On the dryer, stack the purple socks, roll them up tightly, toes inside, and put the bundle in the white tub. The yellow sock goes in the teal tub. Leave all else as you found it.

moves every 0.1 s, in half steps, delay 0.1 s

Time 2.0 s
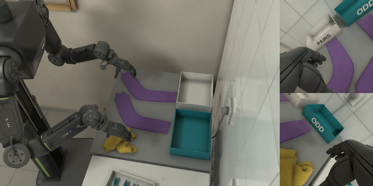C548 R459755416500600500600500498081t513490603i518589604m503590605r489590602l476588586e370719380 L464752506500600500400500502081t513510603i518411604m503410605r489410602l476412586e375733535

hold
hold
R503498506 L498500502500502500500m500501500r500501500
R518484528t500504501i500498501m500499500r500498500l500498501 L498496512500514500500t500496501i500502501r500502500l500501501e508496539
R536470553500498498500t500514503i500493502m500496500r500495500l500497502 L497494525500528498500t500488503i500506502m500504501r500504500l500503502e513490575
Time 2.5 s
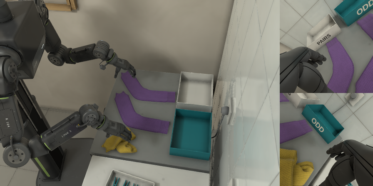C548 R460754417500600500600500498081t513490604i518589604m503589605r489590602l476587586e371719381 L463752507500600500400500504081t513510604i518411604m503411605r489411602l476412586e375733536

R551460576t500504501i500496501m500495500 L497492535498540498500t500499500i500502501m500501500e513484591
R558456583t500508501i500497501m500498500r500495500l500497502 L497492539498544498500t500489502i500507502m500506500r500504500l500503502e511482589
R561454584500498498500t501518501i500492502m500495501l500497502 L497492539498546498500t500502500i500500499m500501500r500502500l500501501e510478581
R561454584t500502499i500496500m500495500r500496500e600486536 L495492537498546498500t500499500i500502500m500504500r500504500l500503501e513470589
R561452584502496498500i500499499r500496500l500497501e618452503 L495492535498546498500t500502499i500500499m500503500e518460598
